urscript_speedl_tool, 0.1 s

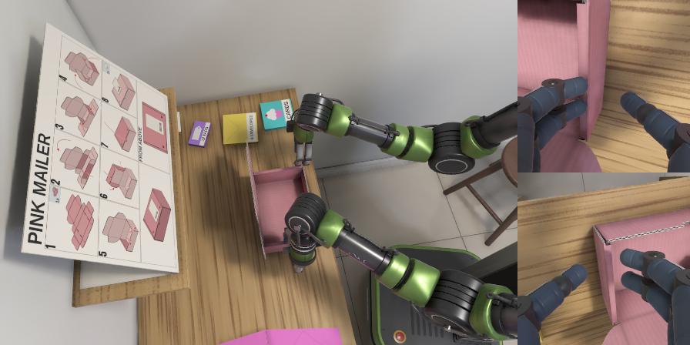R 65 1031 541, -7 96 -25, 13 -24 -96, 30, tips 0 -24 145, 12 23 146, -12 23 147. L 36 1062 273, -14 96 23, 12 25 -96, 29, tips 0 24 145, 12 -22 145, -12 -23 147. Base. Camera 1966, -5 90 43, 100 5 0

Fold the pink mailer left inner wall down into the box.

speedl(in_tool([0.000, 0.000, 0.000, 0.00, 0.00, 0.00]), a=5) # right
rq_move(194) # right
set_thumb([0.000, 0.000, 0.000]) # right
set_index([0.000, 0.000, 0.000]) # right
set_middle([0.000, 0.000, 0.000]) # right
speedl(in_tool([0.007, 0.013, 0.022, 0.00, 0.00, 0.00]), a=5) # left
rq_move(195) # left
set_thumb([0.000, 0.000, 0.000]) # left
set_index([0.000, 0.000, 0.000]) # left
set_middle([0.000, 0.000, 0.000]) # left
set_base([0.000, 0.000, 0.00])
